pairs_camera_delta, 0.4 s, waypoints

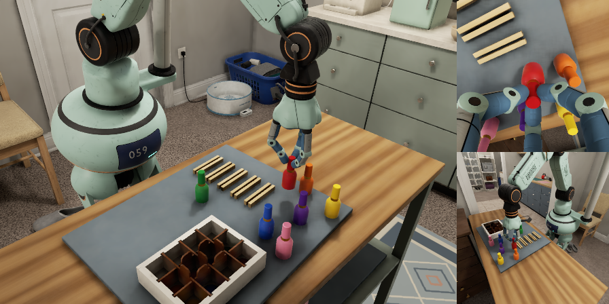R 136 13 818, -1 84 54, 99 7 -9, 11, tips 0 -13 146, 12 6 146, -11 7 147. Base. Camera 586, 1 -83 -55

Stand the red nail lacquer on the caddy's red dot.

position x=-35 y=-14 z=-89 rotation rx=-0.2 ry=+7.9 rz=+5.7 grip=-11 thumb thumb_x=+0 thumb_y=+13 thumb_z=-7 index index_x=-16 index_y=-8 index_z=-10 middle middle_x=+17 middle_y=-10 middle_z=-11 | base forward=+0 left=+0 turn_left=+0.0
